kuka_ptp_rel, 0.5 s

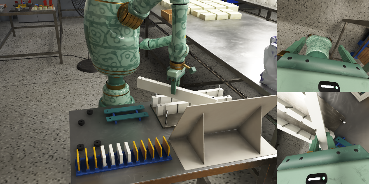R joints -24 141 -47 130 -5 4 -11, 208 -488 952, 0 1 -100, -70 -71 -1, 24. L joints 27 -7 -37 87 62 -139 93, 411 13 836, 0 0 -100, 0 -100 0, 110. Torso joints 377. Base. Camera -242 -1538 1545, 22 85 -47, 97 -25 1

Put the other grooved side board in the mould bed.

R: PTP_REL {A1 -8.52, A2 -2.82, A3 13.40, A4 -23.33, A5 -15.11, A6 20.29, A7 -25.88}
R: GRIP(0.0)
L: PTP_REL {A1 0.02, A2 0.14, A3 -0.16, A4 -0.23, A5 -0.20, A6 0.55, A7 -0.27}
SET_torso({t1 1.3})
